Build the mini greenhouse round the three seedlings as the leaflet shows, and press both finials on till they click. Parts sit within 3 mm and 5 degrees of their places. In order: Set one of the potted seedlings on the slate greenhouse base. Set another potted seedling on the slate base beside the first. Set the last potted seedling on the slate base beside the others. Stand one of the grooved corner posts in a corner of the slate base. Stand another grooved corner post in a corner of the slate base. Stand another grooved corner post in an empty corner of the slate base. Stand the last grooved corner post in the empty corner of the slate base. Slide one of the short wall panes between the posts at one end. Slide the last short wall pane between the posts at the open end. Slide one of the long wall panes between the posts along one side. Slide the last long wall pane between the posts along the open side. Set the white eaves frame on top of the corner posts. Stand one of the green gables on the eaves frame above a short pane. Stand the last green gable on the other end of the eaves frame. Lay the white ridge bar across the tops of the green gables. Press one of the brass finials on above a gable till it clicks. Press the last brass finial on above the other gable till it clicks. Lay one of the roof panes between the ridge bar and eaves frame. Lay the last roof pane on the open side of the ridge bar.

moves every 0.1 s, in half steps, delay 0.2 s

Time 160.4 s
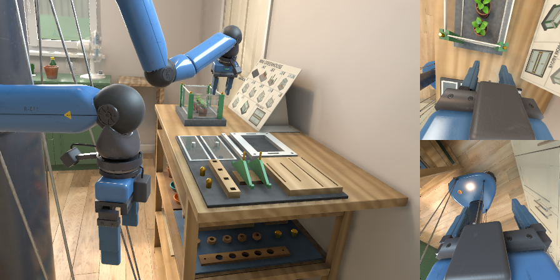C519 R470590366500600500495500400094e392531380 L519563566492596528596500526047e467535502

L580538437487502497500
L580540437486500495500
L578540438487500494500
L577542437487500494500
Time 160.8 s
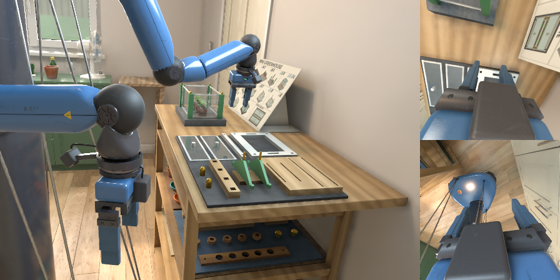C519 R470590366500600500495500400094e392531380 L537572551494598519597501526047e474532501

L577542437488500495500
L578540438488500495500
L577540440488502495500
L567536447488502495500
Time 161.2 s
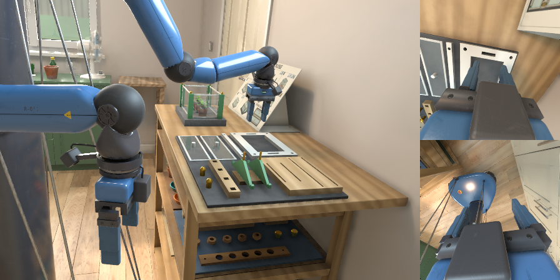C519 R470590366500600500495500400094e392531380 L554581537497600509597500526047e484528499

L555530455490500496500
L541522469493500496500
L526512480
L509506492498500499500
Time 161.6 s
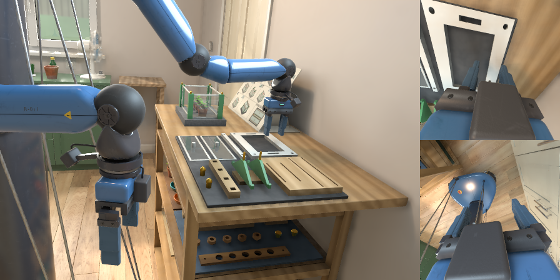C519 R470590366500600500495500400094e392531380 L567589526499600502597501526047e493522499

hold
hold
L500498500
hold
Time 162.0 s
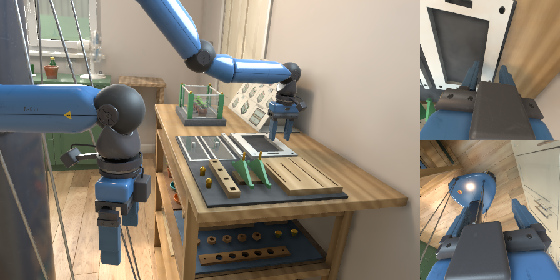C519 R470590366500600500495500400094e392531380 L569590524500600500597500525047e494521499

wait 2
L499512502
L499522502497500500500
L499526502
L500524500
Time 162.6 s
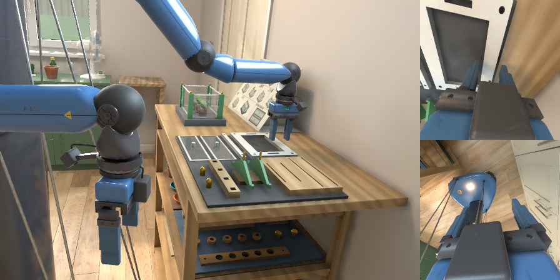C519 R470590366500600500495500400094e392531380 L569592524500600500597500525047e495520499

L500514500
L500504500
hold
L498498499500500500460
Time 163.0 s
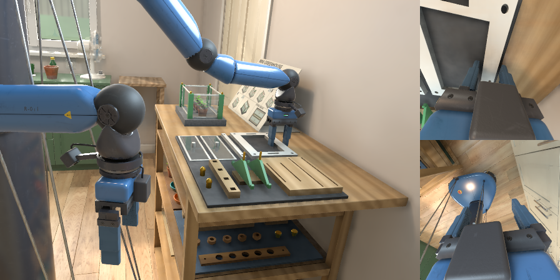C519 R470590366500600500495500400094e392531380 L569596524500600499597500525047e496520499

L500498500500500500460
L500500500500500500460
L500500500500500500460
hold
